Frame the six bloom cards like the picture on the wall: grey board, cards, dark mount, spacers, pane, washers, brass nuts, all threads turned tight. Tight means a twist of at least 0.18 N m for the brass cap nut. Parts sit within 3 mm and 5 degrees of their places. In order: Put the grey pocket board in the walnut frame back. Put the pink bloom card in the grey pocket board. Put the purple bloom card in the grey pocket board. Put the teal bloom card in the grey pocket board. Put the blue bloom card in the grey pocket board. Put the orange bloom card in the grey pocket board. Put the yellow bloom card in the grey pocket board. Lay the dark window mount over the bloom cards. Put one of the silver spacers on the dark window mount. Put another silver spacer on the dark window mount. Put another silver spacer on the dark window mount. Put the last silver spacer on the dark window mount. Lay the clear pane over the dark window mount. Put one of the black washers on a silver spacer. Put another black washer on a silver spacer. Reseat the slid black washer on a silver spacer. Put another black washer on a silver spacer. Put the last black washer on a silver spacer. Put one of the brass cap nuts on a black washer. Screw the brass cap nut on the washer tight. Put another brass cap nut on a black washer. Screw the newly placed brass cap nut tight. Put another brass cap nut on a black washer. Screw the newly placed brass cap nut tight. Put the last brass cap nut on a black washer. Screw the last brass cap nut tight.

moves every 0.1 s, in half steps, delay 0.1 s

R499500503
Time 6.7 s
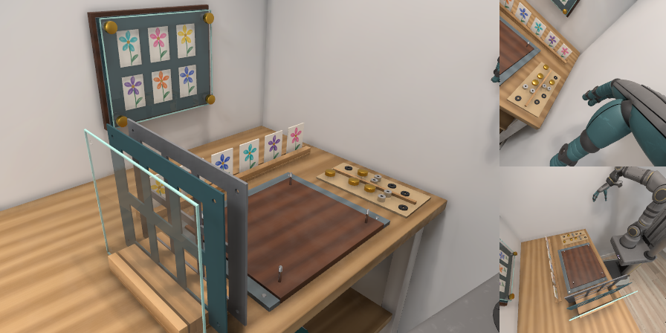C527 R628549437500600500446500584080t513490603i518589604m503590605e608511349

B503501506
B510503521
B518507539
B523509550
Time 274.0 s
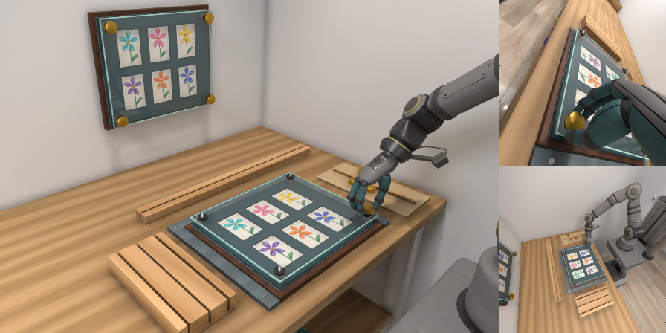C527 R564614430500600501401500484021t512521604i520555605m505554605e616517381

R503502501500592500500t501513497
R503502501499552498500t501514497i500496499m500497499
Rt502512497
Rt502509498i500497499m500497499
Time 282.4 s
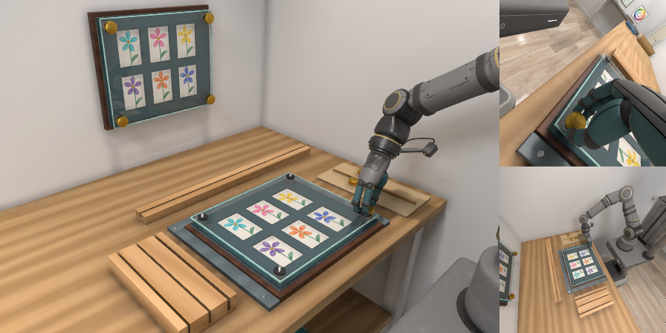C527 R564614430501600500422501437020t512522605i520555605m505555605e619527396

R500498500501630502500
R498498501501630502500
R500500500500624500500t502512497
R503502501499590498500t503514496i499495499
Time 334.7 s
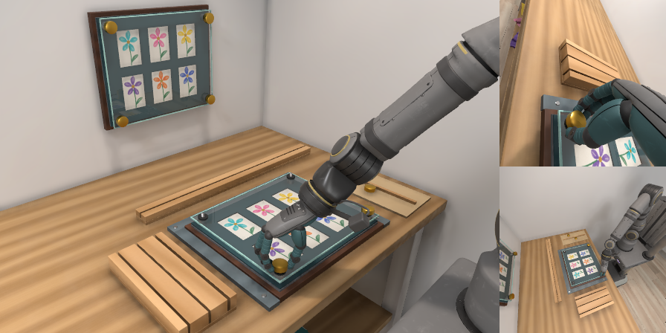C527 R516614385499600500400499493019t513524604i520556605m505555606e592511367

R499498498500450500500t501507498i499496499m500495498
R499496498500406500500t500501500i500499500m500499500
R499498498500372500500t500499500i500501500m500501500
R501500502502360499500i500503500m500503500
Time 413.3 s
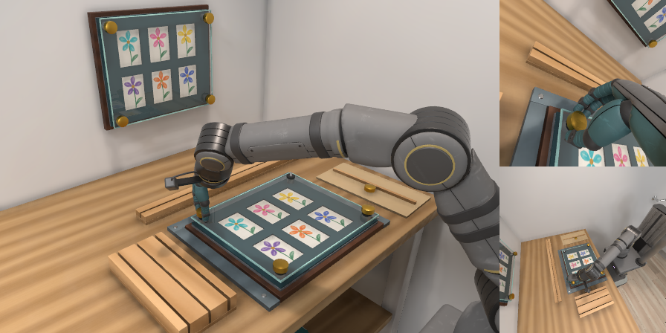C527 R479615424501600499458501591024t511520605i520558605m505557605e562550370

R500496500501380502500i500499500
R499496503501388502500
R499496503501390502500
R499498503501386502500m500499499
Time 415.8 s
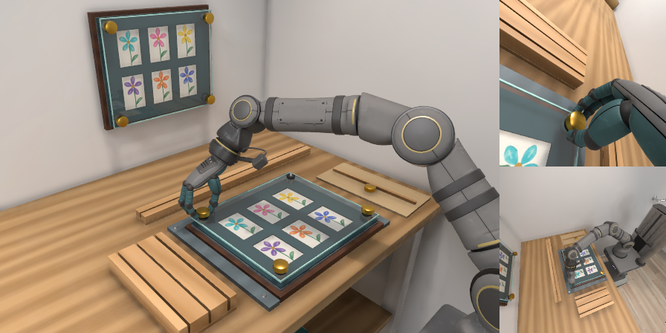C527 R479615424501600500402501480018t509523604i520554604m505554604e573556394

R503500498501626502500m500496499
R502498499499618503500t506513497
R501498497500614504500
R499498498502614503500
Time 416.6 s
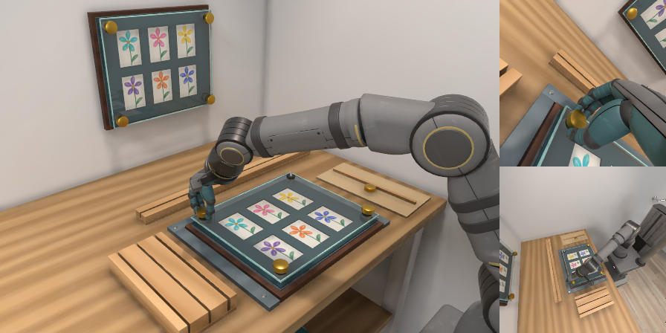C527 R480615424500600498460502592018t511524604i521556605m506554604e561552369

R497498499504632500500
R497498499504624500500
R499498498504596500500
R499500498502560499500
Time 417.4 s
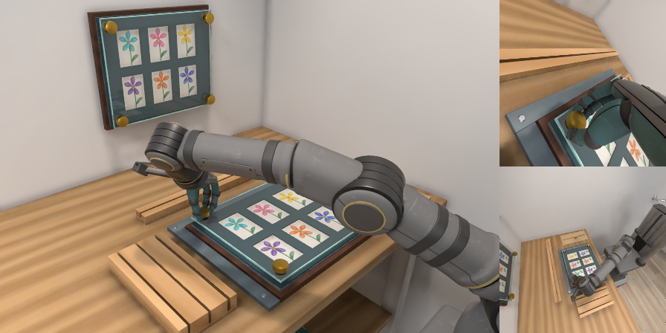C527 R480615424500600500547500588018t511524604i521555605m505554604e543572371

R501500502
hold
hold
hold
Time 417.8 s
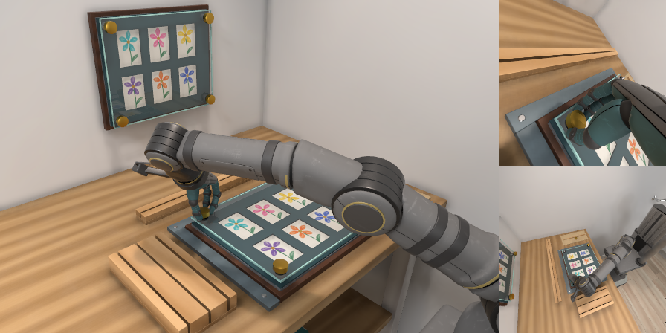C527 R480615424500600500547500588018t512524604i521555605m505554604e543572371

R499498503500466500500t504510498m500497499
R498498501500430500500t501504499i499498499m500499499
R498498501500398500500t500499500i500501500m500501500
R498498501500380500500i500502500m500502500
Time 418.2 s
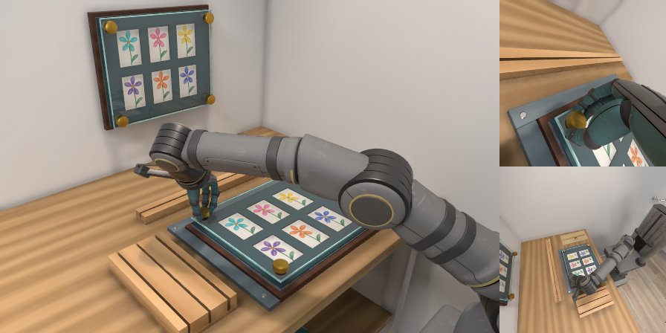C527 R480615424500600500528500596019t512522604i520556605m505554604e549562368

R500498500500370500500t500499500i501502500m500502500
R502500499500366500500t500499500i500503500m500502500
R502498499501370502500i500502500
R502498499501376502500m500501500
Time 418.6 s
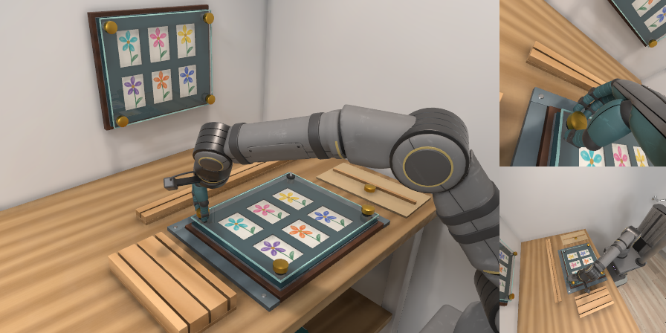C527 R479615424501600499458501591024t513520604i521558605m505556604e564550370

R500496500501384502500m500501500
R499496503501388502500
R499498503501388502500
R500496504499382503500
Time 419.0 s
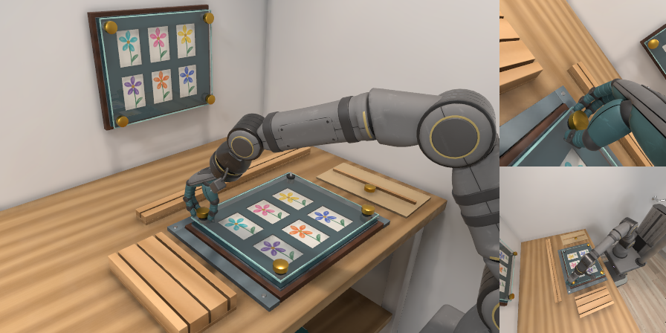C527 R479615423502600500412501547026t512520604i520559605m504558604e571549380

R499496503499374503500
R498496504497368502500
R499496503497368502500
R500496504497372502500t500499500
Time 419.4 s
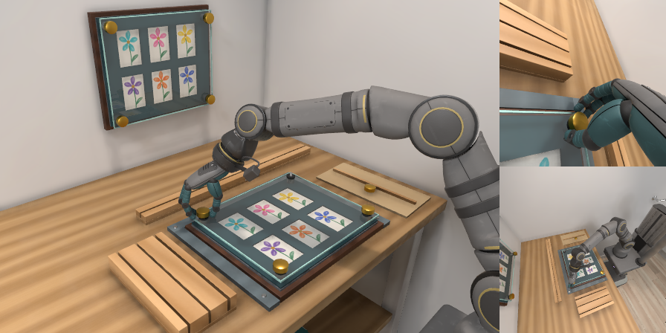C527 R479615423502600501401502488026t512520604i520559605m505558604e572555392

R502498503498392501500
R504502502498430501500
Rt499501499
hold
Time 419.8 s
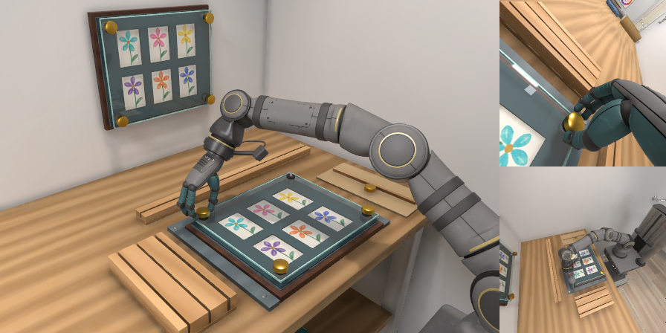C527 R479614424500600500427500431027t513519605i520559605m505558604e561573402

Rm501501501
Rt500500501
Rt501501501i500499501m501500501
Rt501504500i500496500m500496500
R501500502500506500500t500505500i500495500m500495500
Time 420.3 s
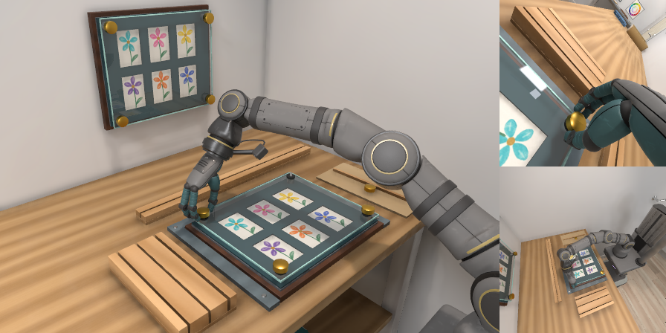C527 R479614424500600500429500429026t512520605i520559605m506558605e561574402

R500500500500536500500i499499500m500499500
R500500500500572500500t501507498i499498499m500498499
R502500499500604500500t501513497i499496499m500496498
R503500498500622500500t502514496i499495498
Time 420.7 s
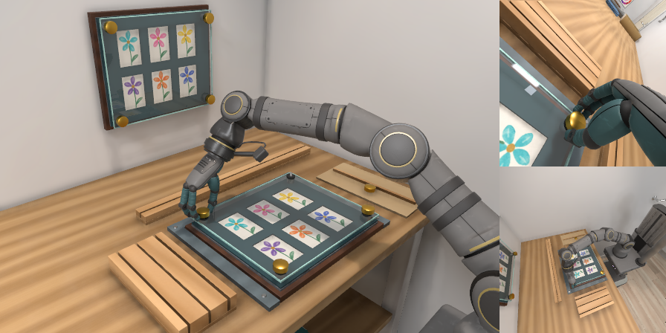C527 R479614424500600500415500447021t512522604i520556605m505555605e568564400

R503500498501628502500t503514497i499494499m500496499
R502500499501628502500
R502498499501622502500t505513497m500495499
R502498499501616502500
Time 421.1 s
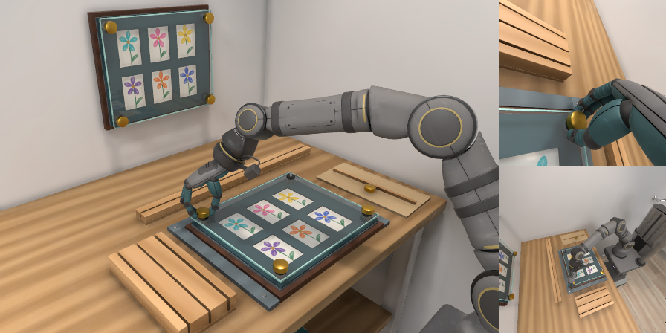C527 R479615424501600500400501506018t510524604i520555605m506554605e573552389

R502498499501610502500m499495498
R499498498502610503500
R499498498501616502500
R499498498503624501500
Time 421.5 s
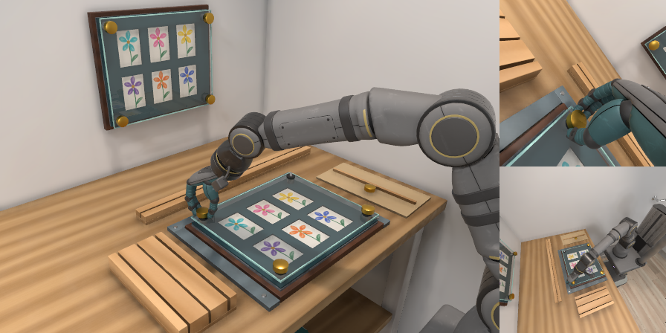C527 R480615424501600499428501570018t511524604i520556605m505554605e567548372

R497498499503628501500
R497498499504632500500
R497498499504632500500
R497498499504630500500
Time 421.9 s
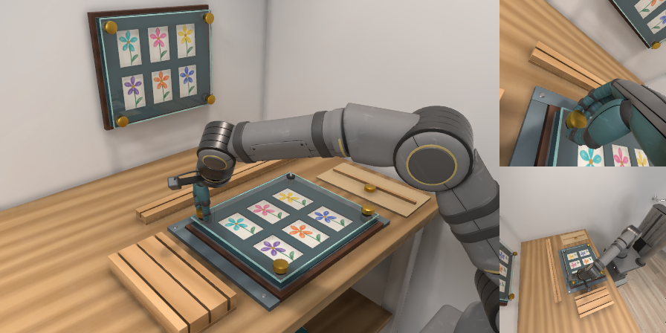C527 R480615424500600498481502598018t511524604i520556605m505554604e558554368

R499498498504600500500
hold
R500500500502526499500
R500498500
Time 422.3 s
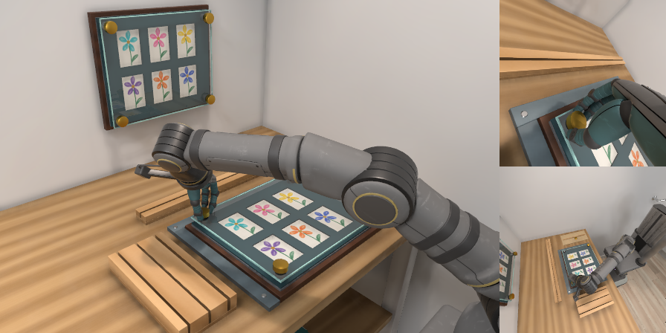C527 R479615424500600500541500591018t511523604i519555605m505554604e544569370

hold
hold
hold
R499498503500460500500t503508498i500496499m500498499
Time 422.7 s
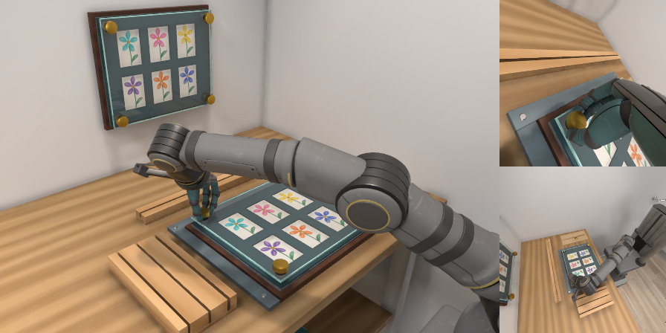C527 R479615424500600501543500590018t511523604i519555605m505554604e544570370

R499498503500420500500t501501500i500499500m500499500
R500498500500382500500t500499500i500501500m500501500
R500500500499364498500t500499500i500502500m500502500
R501500497500356500500t500499500i500503500m500503500
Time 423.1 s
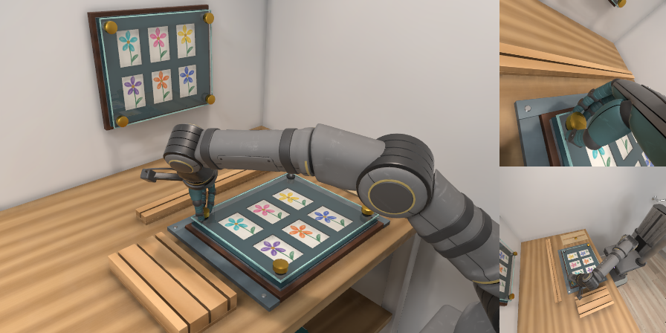C527 R479614424500600500511500599021t511521605i520555605m504554604e551560367

R501500497500356500500t500499500i500503500m500503500
R502498499501362502500t499499499i500503500
R501498502501372502500t499498499m500501500
R499498503501376502500
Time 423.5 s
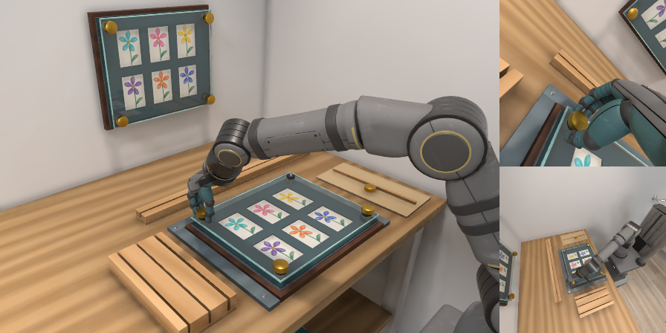C527 R479615424502600499430502571026t511520604i520559605m504558605e568548374

R499496503499374503500
R498496501499366503500i500498500e527544613
R498496501498360504500t500501501
R499494503498356504500i500496499
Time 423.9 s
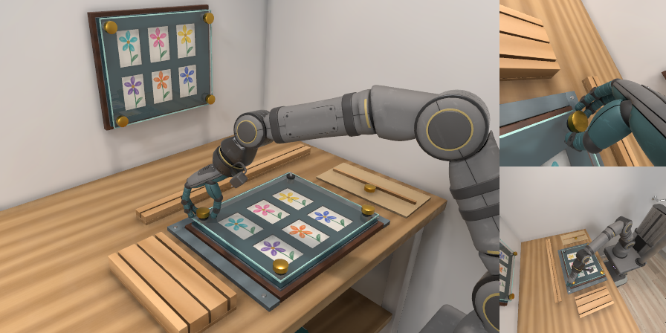C527 R479615424502600501402502518029t511518604i520563606m504558604e572551385

R500494504498358504500t501500500
R503496505497384502500t501500500i501500500m500501501
R505502504498426501500i500501500m500501500
hold
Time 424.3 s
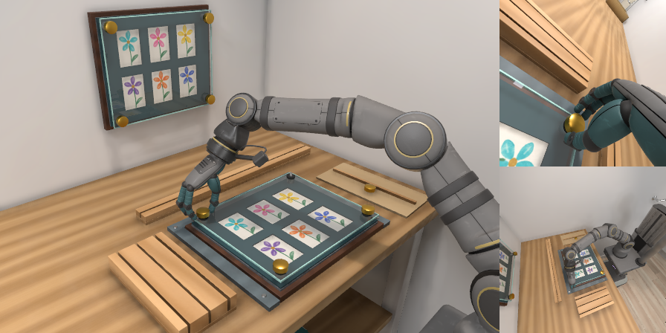C527 R479614424500600501417501445028t511518604i520559605m504558605e566566401

hold
Rt501501500m501501500
Rm501501501
Rt501503500i500498500m501499501
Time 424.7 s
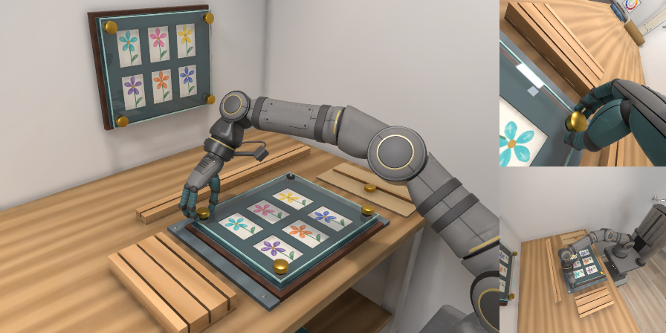C527 R479615424500600501426500433028t512519605i520560605m505559605e563571402

Rt501506500i500496500m500496500
R500498500500508500500m500495500
R500498500500542500500t500501500i500496500
R500498500500580500500t501504499i501500500m500499500
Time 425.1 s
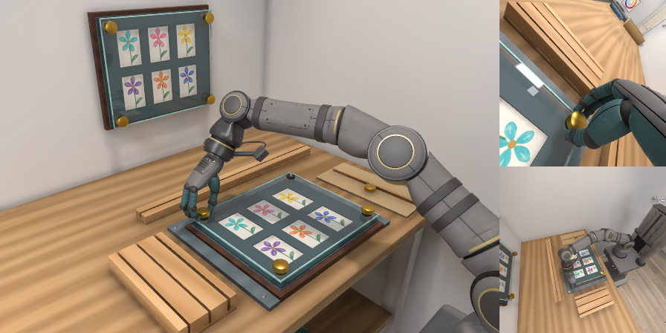C527 R479615424500600501424501435022t512522605i520557605m505556605e563571402

R503500501500610500500t501510497i500498499m500498498
R504500500498624501500t502515496i499496499m500496498
R504500500499626503500
R502500499499624503500t503514497i499495499m500495499
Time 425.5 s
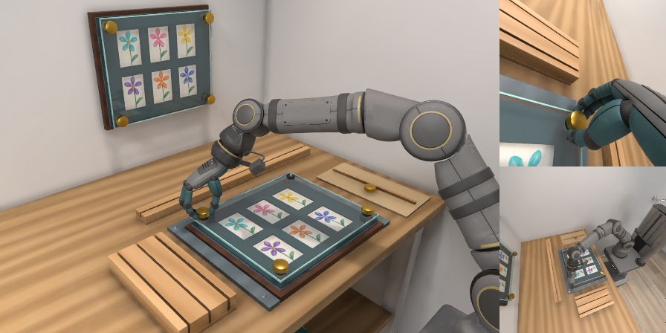C527 R479615424501600501401501487019t510523604i520555605m505554604e572557395

R502498499501618502500t504513497
R500498500501612502500
R499498498501610502500
R499498498502612503500
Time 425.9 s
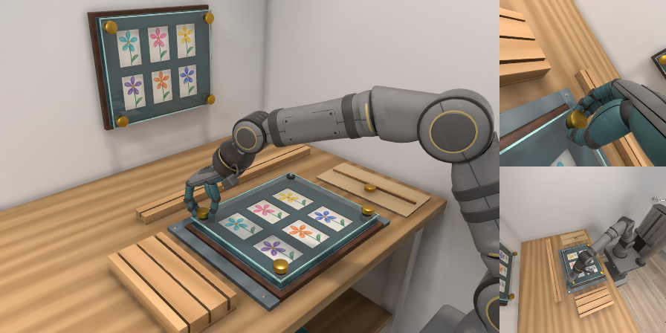C527 R480615424501600499417501556018t511524604i520556605m506555605e570548377

R499498498503618501500
R499498498503624501500
R498498501504628500500
R498498501504630500500
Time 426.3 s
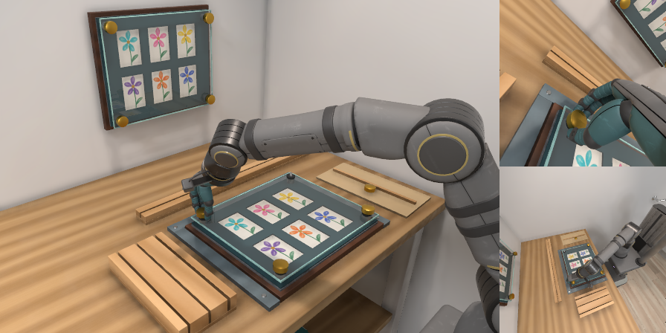C527 R480615424500600498470502595018t511524604i520556605m506554605e560552368

R498498501504630500500
R498498501504624500500
R499498498504592500500
R499500498502552499500
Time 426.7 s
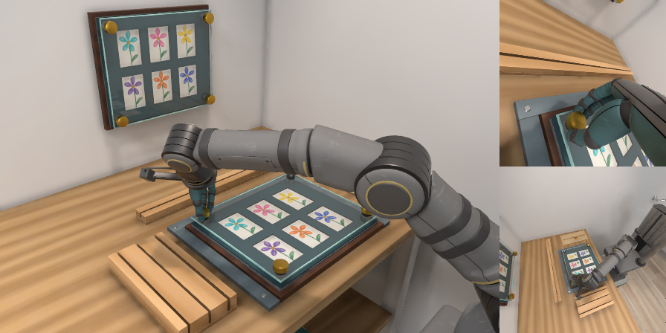C527 R479615424500600500536500593018t510523604i519555605m506554605e545567369

hold
R500498500
hold
hold
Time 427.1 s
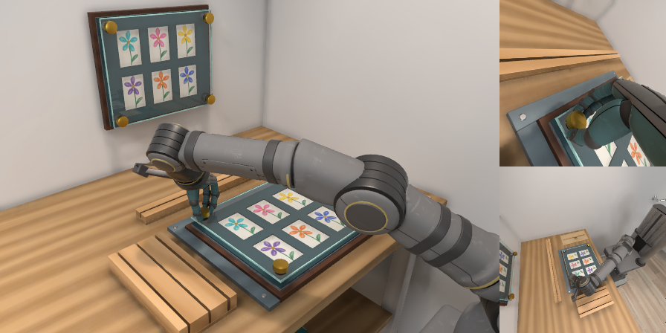C527 R479615424500600500545500590018t510524604i519555605m506554605e543571370

R499498503500462500500t503507498i500497499m500497499
R499498503500424500500t500501500i500499500m500499500
R501498502500390500500t500499500i500501500m500501500
R502500499500374500500t500499500i500502500m500502500
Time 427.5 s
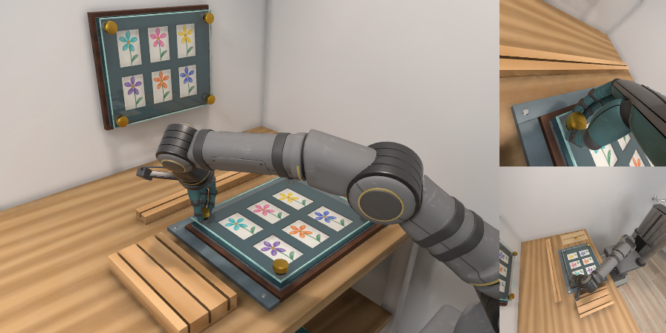C527 R479615424500600500515500599021t510521605i520555605m506555605e550561367

R502500499500368500500t500499500i500503500m500503500
R501500497500366500500t500499500i500503500m500503500
R502498499501372502500t499499499i500503500
R500498500501378502500i500501500
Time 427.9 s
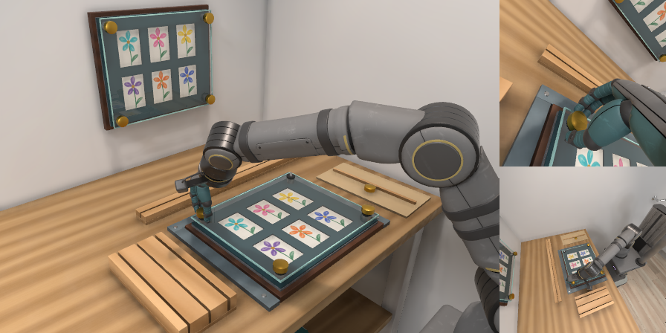C527 R479615424501600499444501583026t511520605i520559605m505558605e564549370

R501498502501386502500i500499500m500501500
R499498503501390502500t500499500i500499500
R499498503501386502500m500501500
R498498504499378503500
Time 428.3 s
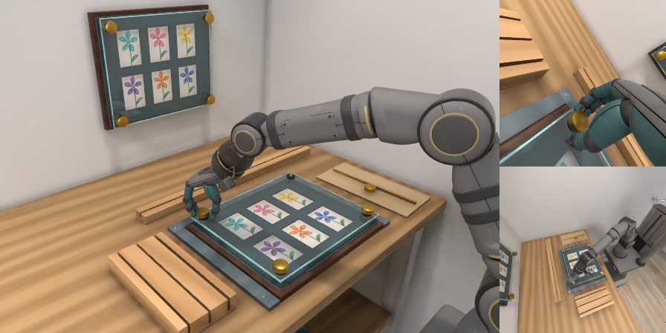C527 R479615424501600501406501534027t510519604i520558605m505559605e571549381

R498498504498370501500
R499496503497366502500
R500496504497372502500
R502496503497380502500t501500500
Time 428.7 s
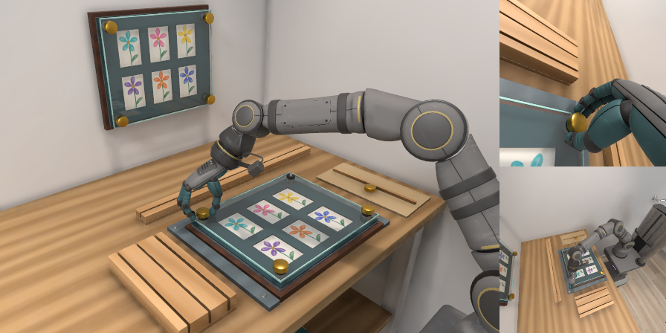C527 R479615424501600501404501472028t510518604i520558605m505559605e571556394

R502500503498402501500
R504504502500436500500
hold
Rt501500500i500501500
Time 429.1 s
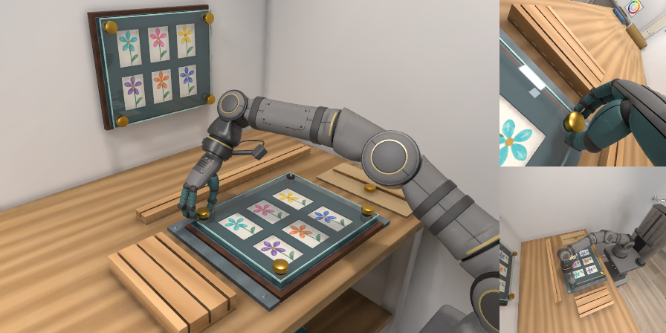C527 R479615424500600501430500429028t511518604i520558605m505559605e561573402

hold
hold
R503498501500502500500t501502500i500499500m500498500
R500498500500508500500t501505500i500496500m500495500
R500498500500536500500
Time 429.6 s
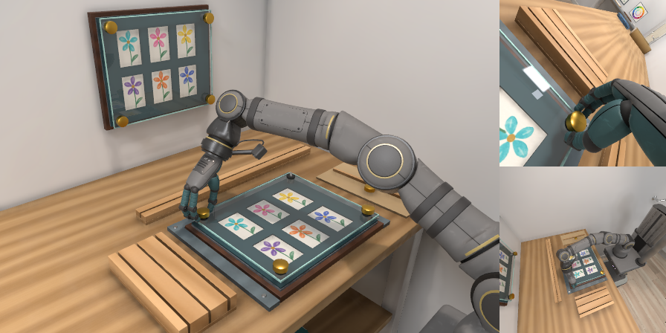C527 R479615424500600501432501427028t512519604i520559605m505559605e559575402

R500498500500570500500t501504500i500496500
R503500501500600500500t501502500i501500500
R504500500500620500500t501507498i500498499m500498499
R504500500499628503500t502513497i499496499m500496498
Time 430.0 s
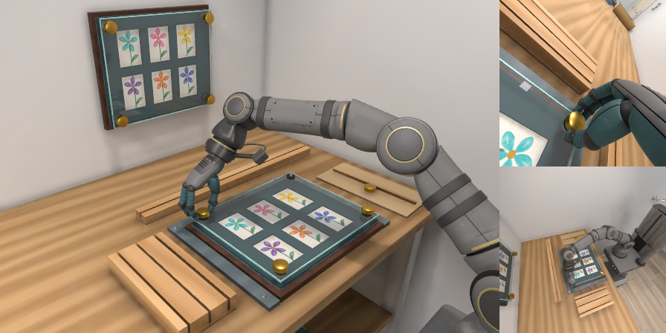C527 R479615424501600501413501451021t512521605i520555605m505554605e567564400

R504500500501632502500
R503500498501628502500t503513497i499495499m500494498
R502498499501620502500i499494498
R502498499500614504500
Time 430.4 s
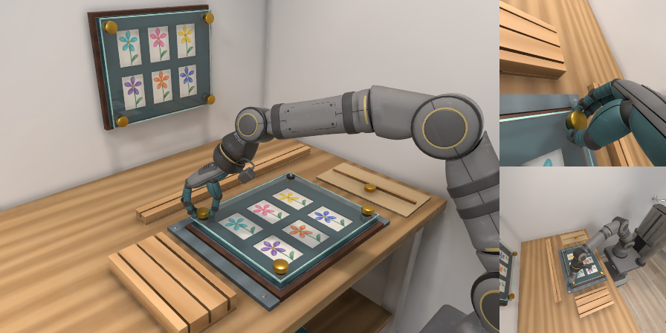C527 R479615424502600500404502528019t510524604i520555605m506555605e571549381

R500498500502614503500t504511497
R499498498502618503500
R499498498503626501500
R497498499503632501500
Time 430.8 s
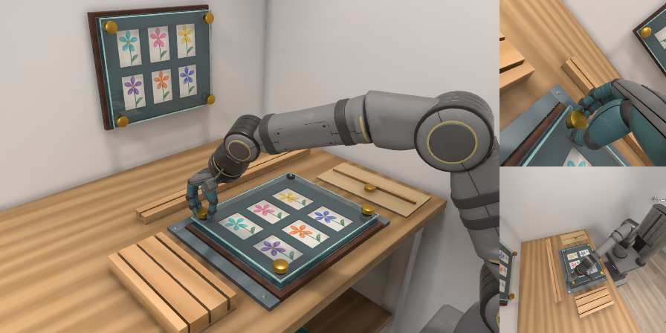C527 R480615424501600498440502580018t511524604i520556605m506554605e564550370

R497498499504636500500
R497496499504634500500
R497496499504628500500
R499498498504604500500
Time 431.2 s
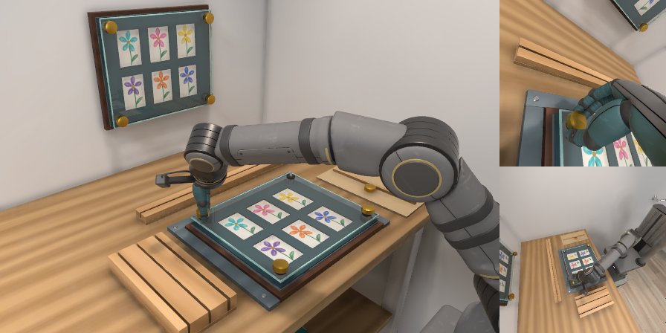C527 R480615424500600499510501599019t511522604i519555604m506553605e549562367

R499498498503568498500
hold
R499498498500512500500
hold
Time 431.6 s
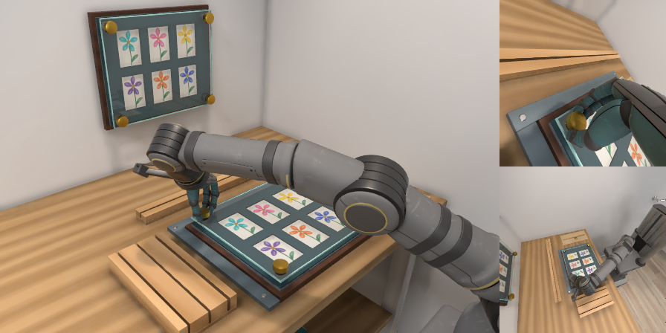C527 R479615424500600500546500589019t510522604i519554604m506554605e543572370

hold
R498498501500464500500t503510498i500496500m499496499
R500498500500426500500t501504500i500498500m500498500
R500498500500394500500t500499500i500501500m500501500
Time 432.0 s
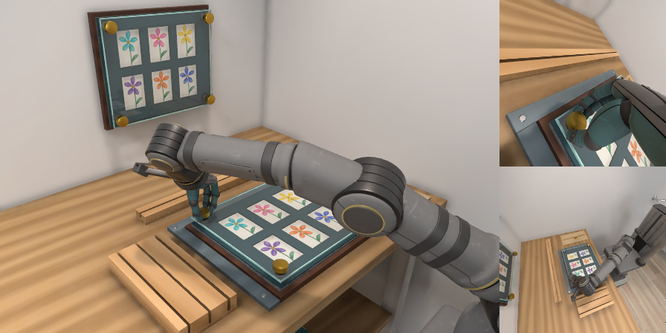C527 R479615424500600500544500590019t510522604i519555605m505554605e543571370

R500500500500376500500
R501500497500368500500t500499500i500502500m500502500
R501500497500366500500t500499500i500502500m500502500
R502498499501370502500i500502500
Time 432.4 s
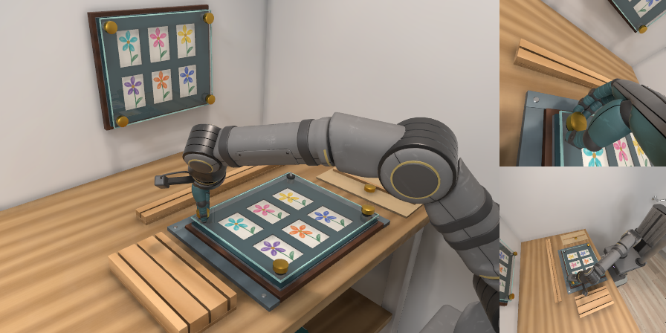C527 R479615424501600499473501596023t511520604i520556605m505556605e560551368

R500498500501378502500m501502500
R501498502501386502500
R499498503501390502500t499499500m501501500
R499498503501388502500e537518590
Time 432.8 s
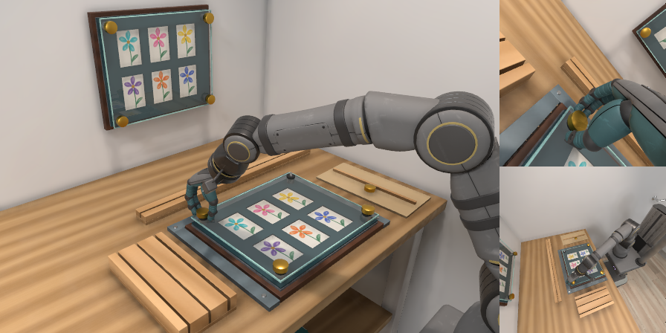C527 R479615424501600500418501558026t511520604i520559605m506558605e570548377

R499498503501380502500
R499498503499374503500
R499498503498368501500
R499496503497370502500m499499500
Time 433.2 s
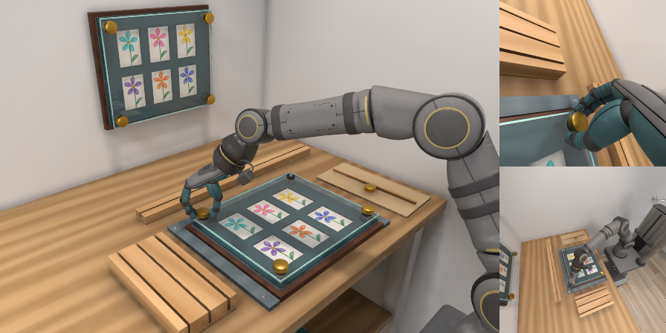C527 R479615424502600501400501504026t510519604i519558605m506558605e572552389

R500496504498374501500t501500500i500499500m499501500
R503500505498396501500
R504504502500432500500
hold
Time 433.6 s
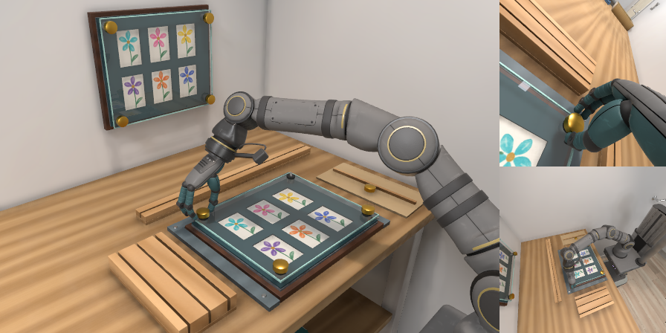C527 R478614424500600501420500439027t511518604i519558605m505558605e564569401

R504502500m500501500
Rt501500500i500501500
Ri500502500
Rt502503500i501500500m500498500
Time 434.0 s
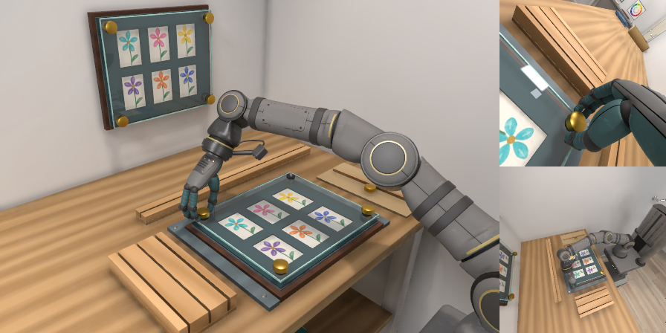C527 R479615424500600501430501428027t512519604i519558605m505559605e560574402

Rt501508500i501493500m500493500
Rt501506500i500496501m500496501
Rt501510498i499497500m500497499
Rt502519493i498493497m500494496
R500500500500502500500t503527489i498488495m499489494
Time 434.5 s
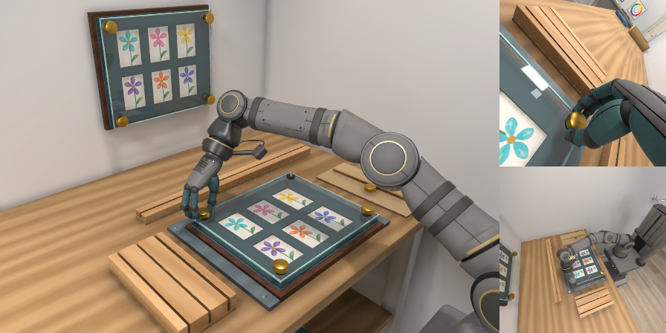C527 R479615424500600501430501429021t512522605i520556606m505555606e560574402

R500498500498504501500t503523491i499489496m499491496
R500498500498518501500t503523491
R502498499500534500500t503524490i498488496m500492497
R501498497500548500500
